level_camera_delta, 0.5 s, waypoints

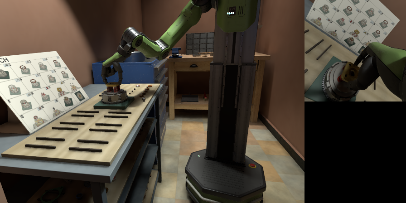R -194 180 871, -4 100 1, -98 -4 19, 33, tips 13 12 124, 16 75 126, 6 45 63, -10 43 56. Base. Camera 1121, -1 31 95, 100 5 0

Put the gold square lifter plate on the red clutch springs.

R500502500501501499486t502522497i502480495m500500500r500500500 B500500500
